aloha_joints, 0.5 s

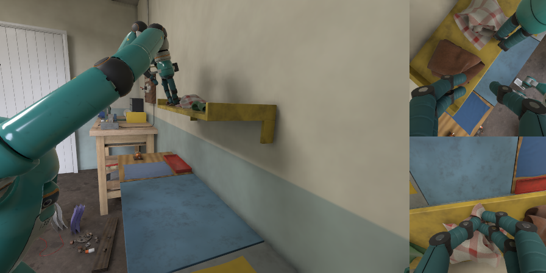R joints 157 27 -67 43 95 -111 -32, 558 38 418, 31 4 -95, 7 100 6, 0, tips 0 -4 145, 12 14 144, -12 7 148. L joints 158 61 -65 58 -72 115 -104, 533 179 495, 31 -27 -91, -83 -55 -12, 36, tips 0 27 145, 12 -26 147, -12 -26 147. Torso joints 339. Base. Camera 335 -725 427, 42 89 -18, 91 -42 4
[2.751, 1.065, -1.131, 1.010, -1.262, 2.006, -1.809, 0.29, 0.000, 0.027, 0.145, 0.012, -0.026, 0.147, -0.012, -0.026, 0.147, 2.739, 0.476, -1.175, 0.756, 1.658, -1.941, -0.563, 0.00, 0.000, -0.004, 0.145, 0.012, 0.014, 0.144, -0.012, 0.007, 0.148, 0.339, 0.000, 0.000, 0.000]

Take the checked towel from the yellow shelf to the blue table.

[2.750, 1.067, -1.131, 1.013, -1.261, 2.006, -1.808, 0.28, 0.000, 0.027, 0.145, 0.012, -0.026, 0.147, -0.012, -0.026, 0.147, 2.726, 0.705, -1.125, 1.142, 1.711, -1.932, -0.578, 0.00, 0.000, 0.003, 0.142, 0.012, 0.018, 0.146, -0.012, -0.003, 0.144, 0.340, 0.000, 0.000, 0.000]
